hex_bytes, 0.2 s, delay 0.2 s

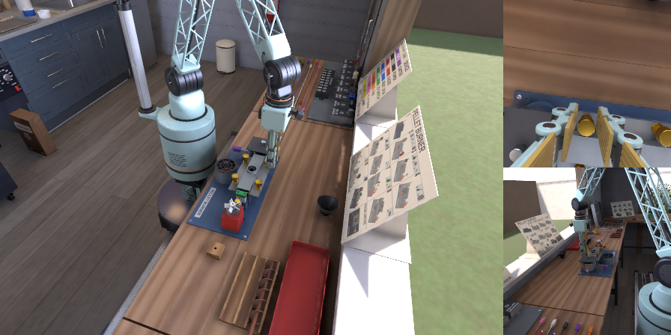R 102 710 852, -1 100 0, -31 0 -95, 30. Base. Camera 823, 2 66 75, 100 -3 0

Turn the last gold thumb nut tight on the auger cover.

7BA85F803800800800D50800800800
